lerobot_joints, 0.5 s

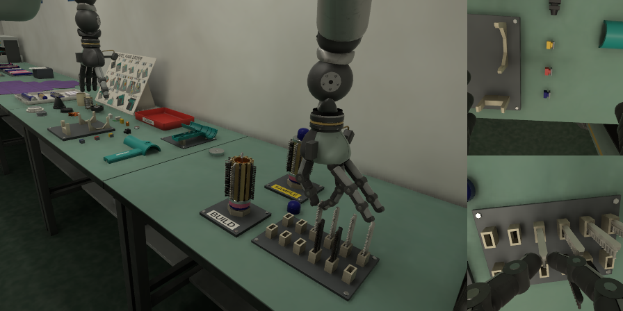R joints 89 63 -124 94 -58 -7 -150, 460 -457 99, -1 -9 -100, 1 -100 9, 5, tips 0 -13 145, 23 102 129, 0 10 147, -23 102 129. L joints -46 120 10 115 -45 3 -139, 402 437 183, 0 0 -100, 0 -100 0, 126, tips 0 76 145, 23 -74 147, 0 -74 147, -23 -74 147. Torso joints 826. Base. Camera -47 -697 404, 67 64 -38, 70 -71 4
{"right_j1.pos": 89.5, "right_j2.pos": 62.6, "right_j3.pos": -124.4, "right_j4.pos": 94.0, "right_j5.pos": -58.0, "right_j6.pos": -7.1, "right_j7.pos": -149.8, "right_grip.pos": 4, "right_thumb_x.pos": 0.0, "right_thumb_y.pos": -12.7, "right_thumb_z.pos": 144.8, "right_index_x.pos": 23.0, "right_index_y.pos": 102.4, "right_index_z.pos": 129.3, "right_middle_x.pos": 0.0, "right_middle_y.pos": 9.6, "right_middle_z.pos": 146.9, "right_ring_x.pos": -23.0, "right_ring_y.pos": 102.1, "right_ring_z.pos": 129.2, "left_j1.pos": -46.4, "left_j2.pos": 119.7, "left_j3.pos": 9.5, "left_j4.pos": 115.1, "left_j5.pos": -45.3, "left_j6.pos": 2.8, "left_j7.pos": -138.8, "left_grip.pos": 100, "left_thumb_x.pos": 0.0, "left_thumb_y.pos": 75.8, "left_thumb_z.pos": 144.9, "left_index_x.pos": 23.0, "left_index_y.pos": -74.1, "left_index_z.pos": 146.5, "left_middle_x.pos": 0.0, "left_middle_y.pos": -74.1, "left_middle_z.pos": 146.5, "left_ring_x.pos": -23.0, "left_ring_y.pos": -74.1, "left_ring_z.pos": 146.5, "t1.pos": 825.6, "forward.pos": 0.0, "left.pos": 0.0, "turn_left.pos": 0.0}

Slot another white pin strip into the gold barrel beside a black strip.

{"right_j1.pos": 89.4, "right_j2.pos": 62.7, "right_j3.pos": -124.4, "right_j4.pos": 94.0, "right_j5.pos": -58.0, "right_j6.pos": -7.1, "right_j7.pos": -150.0, "right_grip.pos": 0, "right_thumb_x.pos": 0.0, "right_thumb_y.pos": -4.7, "right_thumb_z.pos": 142.4, "right_index_x.pos": 23.0, "right_index_y.pos": 96.4, "right_index_z.pos": 134.3, "right_middle_x.pos": 0.0, "right_middle_y.pos": -2.3, "right_middle_z.pos": 142.5, "right_ring_x.pos": -23.0, "right_ring_y.pos": 98.1, "right_ring_z.pos": 133.2, "left_j1.pos": -46.4, "left_j2.pos": 119.7, "left_j3.pos": 9.5, "left_j4.pos": 115.1, "left_j5.pos": -45.3, "left_j6.pos": 2.8, "left_j7.pos": -138.8, "left_grip.pos": 100, "left_thumb_x.pos": 0.0, "left_thumb_y.pos": 75.8, "left_thumb_z.pos": 144.9, "left_index_x.pos": 23.0, "left_index_y.pos": -74.1, "left_index_z.pos": 146.5, "left_middle_x.pos": 0.0, "left_middle_y.pos": -74.1, "left_middle_z.pos": 146.5, "left_ring_x.pos": -23.0, "left_ring_y.pos": -74.1, "left_ring_z.pos": 146.5, "t1.pos": 825.6, "forward.pos": 0.0, "left.pos": 0.1, "turn_left.pos": 0.0}
